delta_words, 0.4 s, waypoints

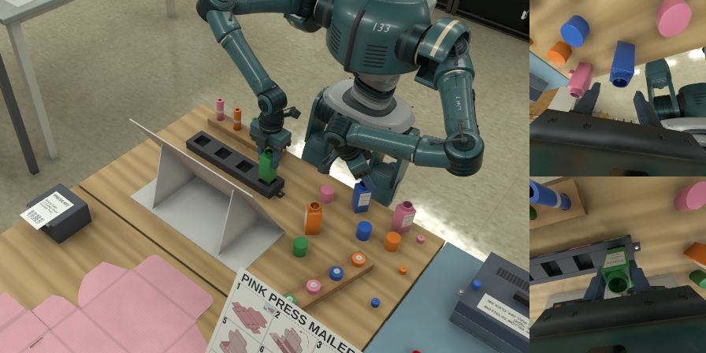R 56 1091 1181, 0 100 -1, 78 0 -63, 40. L 324 1075 1104, 49 87 10, -21 1 98, 60. Base. Camera 2050, 3 70 71, 100 -4 0

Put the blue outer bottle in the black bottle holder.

R down 21 cw 1 tipleft 1 close 10 L right 1 down 43 away 2 tipaway 0
